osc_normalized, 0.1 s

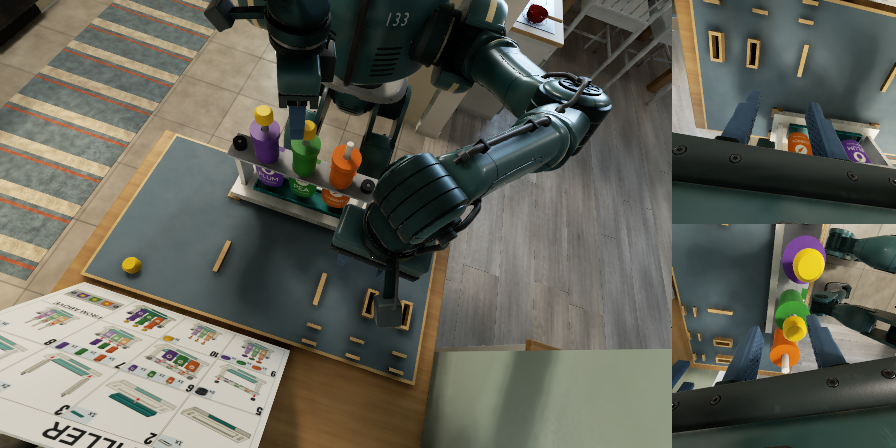R 392 -37 1057, 0 1 -100, -93 -36 0, 48. L 559 126 991, 1 0 -100, -6 -100 0, 50. Base. Camera 702 63 1416, -41 2 -91, -28 95 14

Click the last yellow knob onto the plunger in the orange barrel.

[0.104, -0.107, 0.000, 0.000, 0.000, 0.000, 0.12, 0.000, 0.000, 0.000, 0.000, 0.000, 0.000, 0.10, 0.000, 0.000, 0.000]
